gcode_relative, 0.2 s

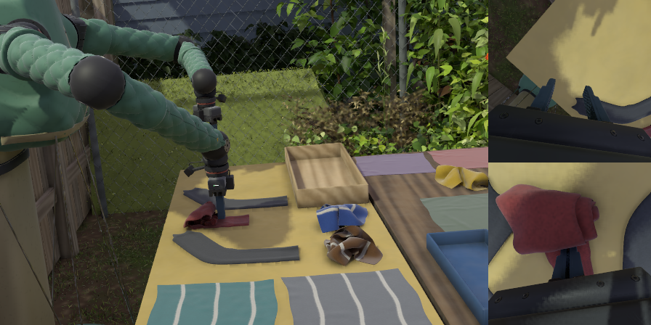R 626 -275 25, 1 1 -100, 0 100 1, 3. L 560 169 142, 0 1 -100, 64 -77 -1, 50. Base. Camera 821 -2072 679, -6 96 -27, 100 4 -8

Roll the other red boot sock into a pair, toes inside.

T1 G91 G1 X7.0 Y-0.2 Z7.8 A0.0 B0.0 C0.0 S0.0
